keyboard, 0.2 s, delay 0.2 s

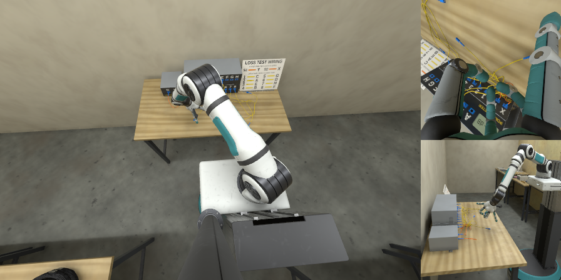R -72 836 646, 45 81 38, -78 15 60, 21, tips 0 -19 132, 109 -35 133, 11 15 132, -11 15 132, -107 -35 134. Base. Camera 950, 0 91 41, 100 0 0

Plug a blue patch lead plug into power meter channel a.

> a5 f8 s3 k1 e12 j6 z3 index -1 0 1
